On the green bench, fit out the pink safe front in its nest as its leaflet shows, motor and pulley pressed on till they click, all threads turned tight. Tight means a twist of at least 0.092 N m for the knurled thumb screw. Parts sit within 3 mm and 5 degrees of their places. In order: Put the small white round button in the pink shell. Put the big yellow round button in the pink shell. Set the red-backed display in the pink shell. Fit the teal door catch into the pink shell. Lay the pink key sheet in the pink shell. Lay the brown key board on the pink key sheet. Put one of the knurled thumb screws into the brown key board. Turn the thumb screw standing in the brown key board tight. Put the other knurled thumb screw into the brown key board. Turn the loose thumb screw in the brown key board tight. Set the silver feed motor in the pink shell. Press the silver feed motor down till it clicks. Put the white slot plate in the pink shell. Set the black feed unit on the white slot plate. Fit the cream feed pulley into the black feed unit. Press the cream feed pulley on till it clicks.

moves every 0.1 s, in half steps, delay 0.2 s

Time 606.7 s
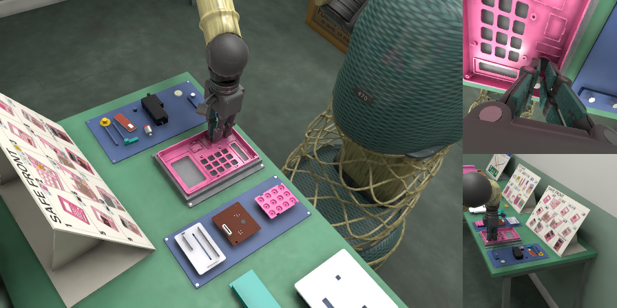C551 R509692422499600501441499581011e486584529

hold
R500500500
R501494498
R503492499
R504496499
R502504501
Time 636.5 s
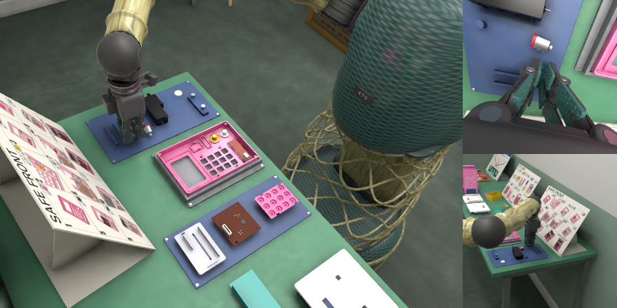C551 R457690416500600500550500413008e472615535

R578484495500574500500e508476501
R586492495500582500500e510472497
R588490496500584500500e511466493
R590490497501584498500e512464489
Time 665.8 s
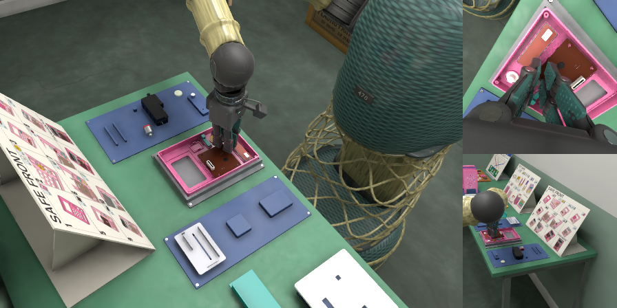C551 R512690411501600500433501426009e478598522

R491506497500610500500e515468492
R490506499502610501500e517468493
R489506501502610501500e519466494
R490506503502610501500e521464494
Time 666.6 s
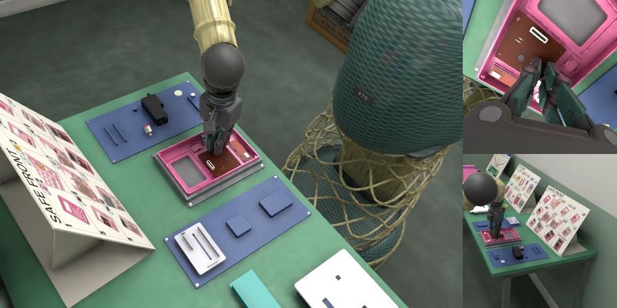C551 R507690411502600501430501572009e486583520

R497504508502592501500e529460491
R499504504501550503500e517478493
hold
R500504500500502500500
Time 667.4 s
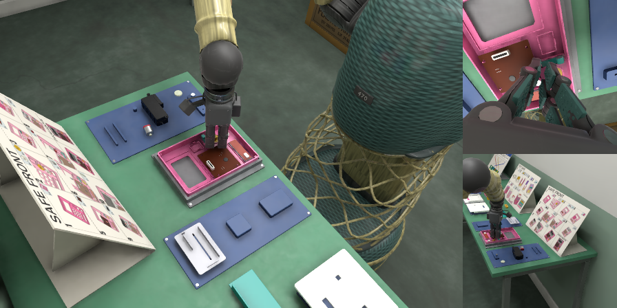C551 R507690413501600500496500600009e491576519

R504494489498394499500e468544508
R505498491498392499500e470544507
R509500492498390499500e475542504
R511500493498392499500e478540503
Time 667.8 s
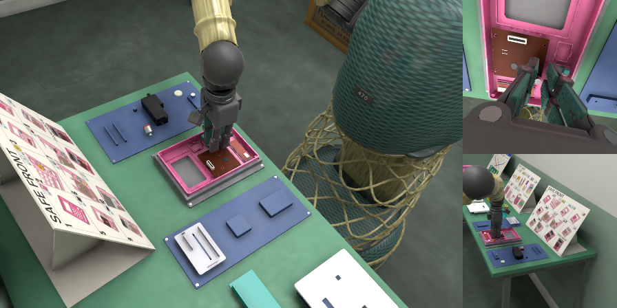C551 R507689411501600500434501575016e485584520

R512500496498392499500e480536504
R511500499498392499500e482536504
R512500502498392499500e481536506
R511500504499392502500e483534507
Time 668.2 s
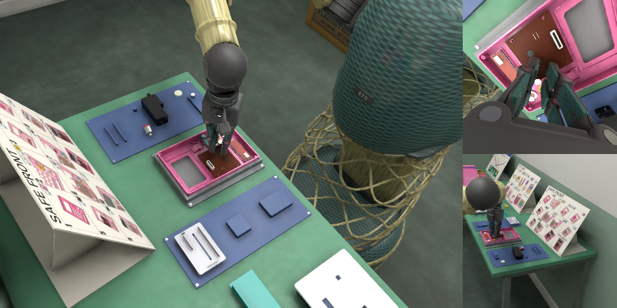C551 R509689410501600500400501502016e481593521

R511500504498392499500e485532508
R508500507498392499500e488530511
R506502508498392499500e488530511
R505502510500394500500e486534510
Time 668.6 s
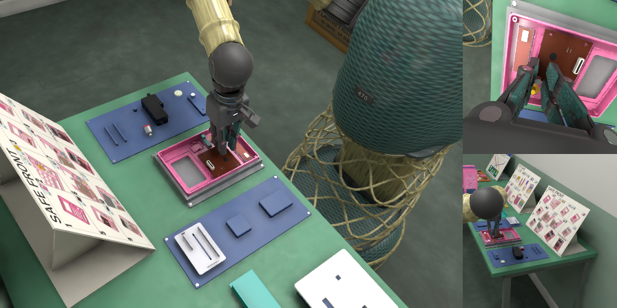C551 R512689411501600500430501429016e477600523

R503502510500394500500e488532511
R501502509498396499500e489530513
R501504511498396499500e491528514
R500502506500442500492e494518506
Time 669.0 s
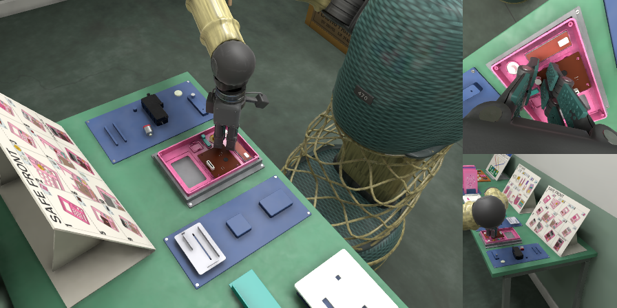C551 R512690413501600501502500400016e475606525

R501504496502526501500
R502502488500584500500e507478485
R502502488500604500500e510472489
R499504491502604501500e509476486
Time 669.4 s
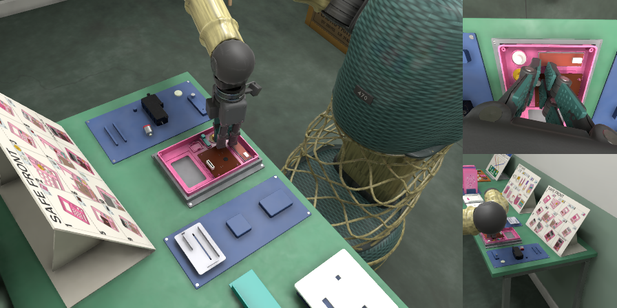C551 R513690414501600500517500402010e475606525

R497504490502604501500e511474487
R494504492502604501497e510472489
R494504494500606500505e512472489
R492504493500608500500e514470490
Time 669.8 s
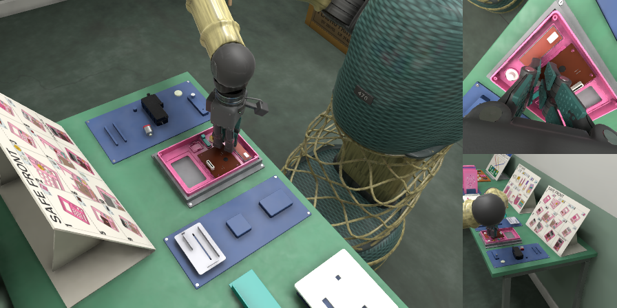C551 R512690411501600500443501418010e477600522

R491504497502608501500e516470491
R490504499502608501500e515470492
R489504501502610501500e516466495
R490504503502608501500e519464494
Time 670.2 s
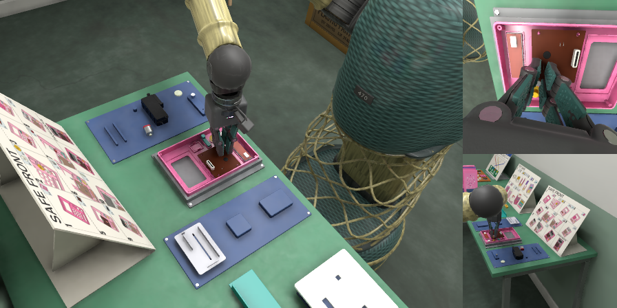C551 R510690410501600501401501485010e480594521

R492504504502608501500e521464494
R492504506502610501500e522462497
R493504508502608501500e525460496
R495504509501608503500e527456494
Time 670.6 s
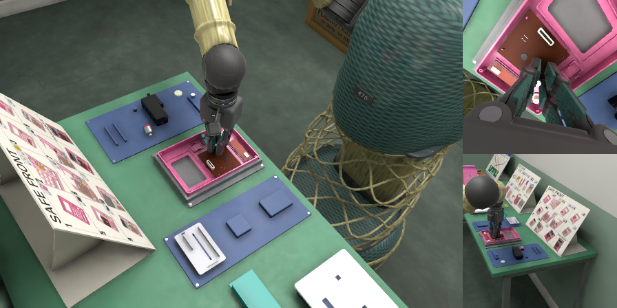C551 R508690411501600500421501562010e485586520

R497502509501608503500e530454493
R499502508502580501500e523466493
R501502504502536501500
hold
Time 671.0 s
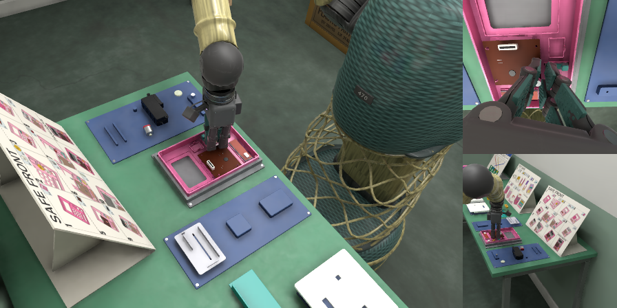C551 R507690413501600500488500599010e490577519

hold
R502498494500454500510
R503494491500408500506e472538507
R504492489498392499500e467548510
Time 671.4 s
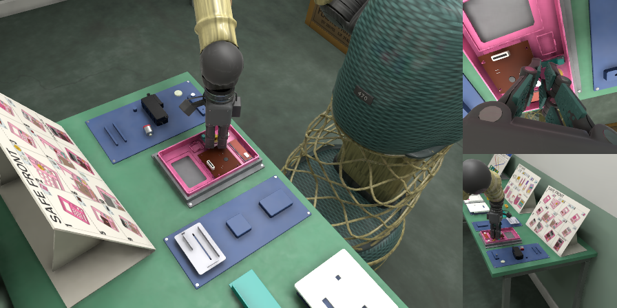C551 R507690413501600500484500599013e490578519

R505498491498392499500e473544506
R509500492500390500500e476540502
R511500493500392500500e477538501
R510500495498392499500e480536504
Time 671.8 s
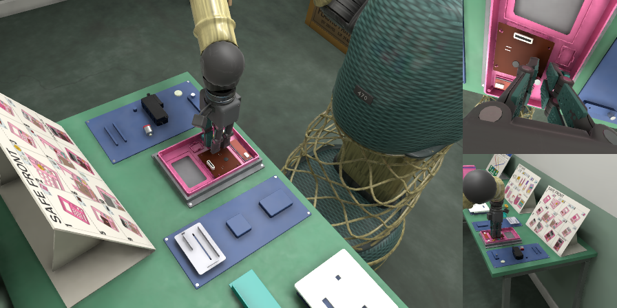C551 R508690411501600500424501564016e484587520

R511500498498392499500e482536504
R513500500498390499500e482536504
R510500501500390500500e484532505
R509500505500392500500e485532508
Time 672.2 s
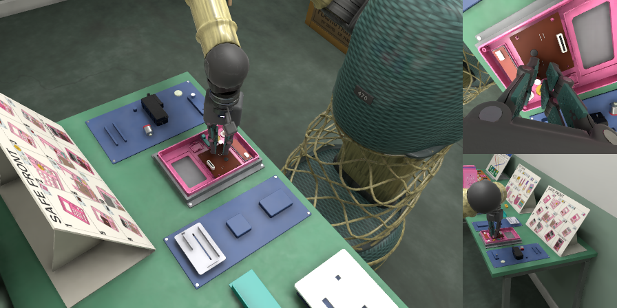C551 R510689410501600500401501488016e479595521

R508500507498392499500e486534510
R508500507498392499500e487530513
R508502509500394500500e488530511
R505502510500396500500e488532511
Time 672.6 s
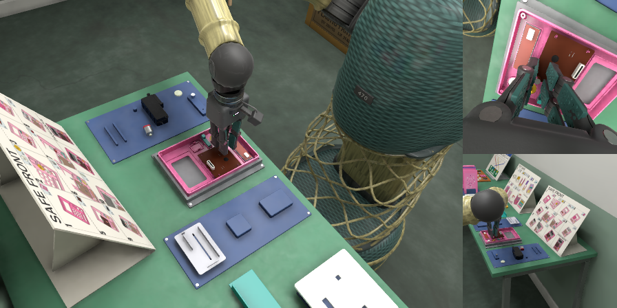C551 R512689412501600500449501414016e476602523

R501502511498396499500e489530513
R499502510498396499500e491526514
R499502508500422500492e495518509
R503504499500500500500e501502498
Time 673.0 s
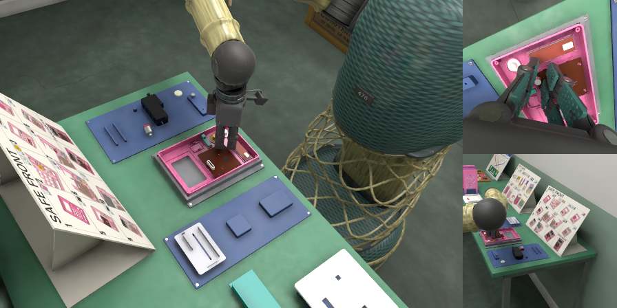C551 R512690414501600500515500401016e474608526

R503502491500570500500e506484489
R502502488502600501500e508476484
R499504489502606501500e508474484
R498504489500606500497e509474486
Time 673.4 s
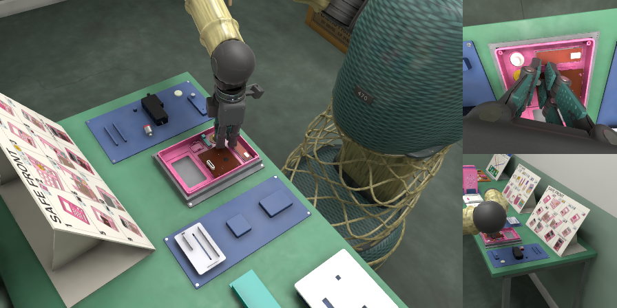C551 R513690413501600500494500400010e475606525

R495506490500604500500e511474487
R492506491500606500500e512474489
R492506493502608501500e512472489
R489506494502610501500e514470490
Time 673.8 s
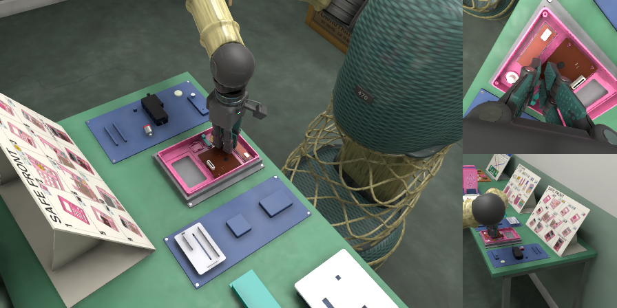C551 R512690411501600500425501433009e477600522

R489506496500610500500e515470492
R488506498500610500500e516466495
R489506501500608500500e516466495
R489506502502608501500e518468496
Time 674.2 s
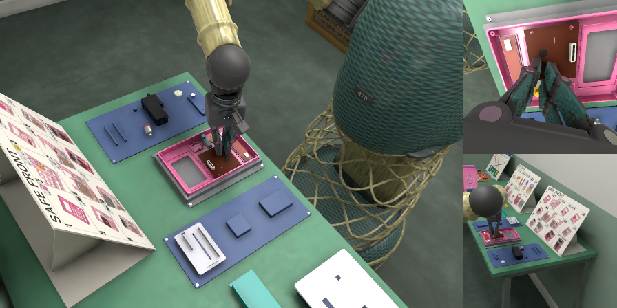C551 R510690410501600500400501499009e480593521

R490506505502610501500e520466496
R492504506501610503500e523462495
R493504508501610503500e525460494
R495504509502610501500e528456493
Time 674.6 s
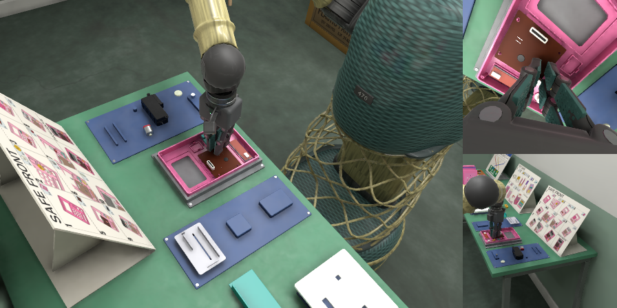C551 R508690411502600500430501572009e485586520

R497504509502592501500e524462491
R498504506502552501500e515478494
hold
hold
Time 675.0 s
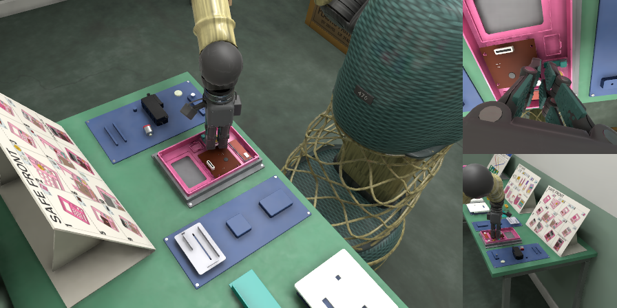C551 R507690413501600500496500600009e489578520

hold
R502500494499454502506e487518502
R503494491499408502500
R504494489500392500500e473540504
